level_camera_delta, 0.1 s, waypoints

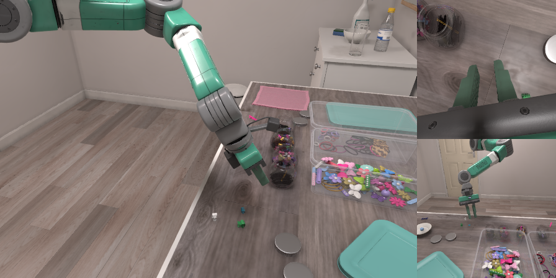R 128 462 587, 48 87 12, 24 0 -97, 22. Camera 559, 0 52 86, 100 0 0

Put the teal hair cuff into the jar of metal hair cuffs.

R479519490500510501500
